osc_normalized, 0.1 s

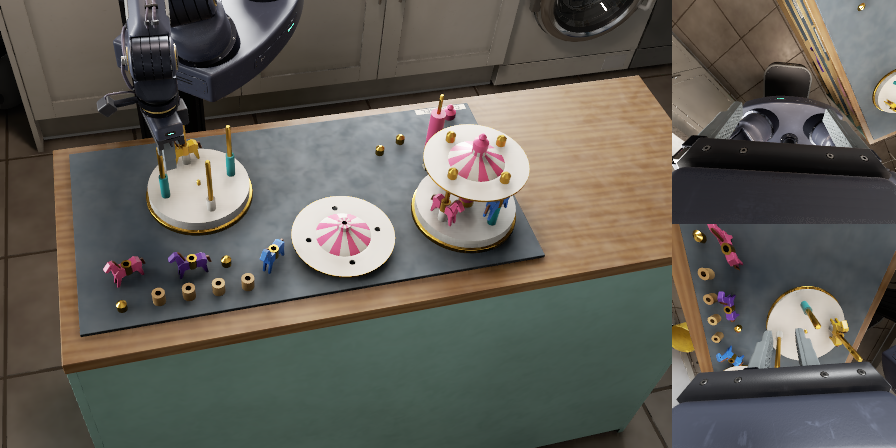R 245 -569 196, 0 1 -100, -77 64 0, 30. L 304 54 423, 0 0 -100, 0 -100 0, 110. Base. Camera 919 -1418 1276, -24 60 -76, 90 42 6

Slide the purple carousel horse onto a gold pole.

[0.084, -0.127, -0.044, -0.004, 0.009, -0.011, 0.46, 0.000, 0.000, 0.000, 0.000, 0.000, 0.000, -1.00, 0.000, 0.000, 0.000]
